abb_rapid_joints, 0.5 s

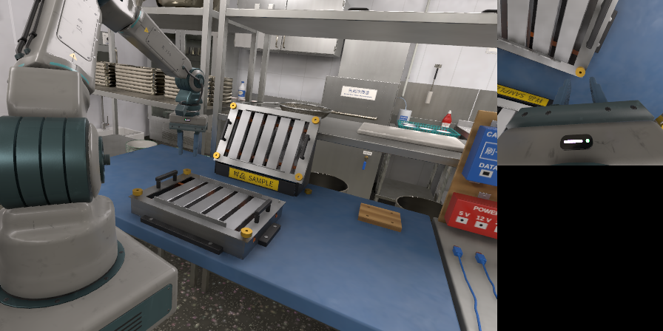R joints -61 43 -48 97 37 56 143, 531 248 949, 0 0 -100, -59 81 0, 36. Torso joints 530. Base. Camera -78 -400 1221, 79 53 -32, 58 -81 11
MoveAbsJ [-60.9,43.4,-48.0,97.3,37.5,56.5,143.2], vmax, fine, tool0;
g_MoveTo 35.8;
Set_torso [530.4];
Set_base [0.0,0.0,0.0];

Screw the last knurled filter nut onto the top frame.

MoveAbsJ [-60.4,43.9,-47.7,96.7,37.6,56.8,143.1], vmax, fine, tool0;
Set_base [18.8,0.0,0.1];
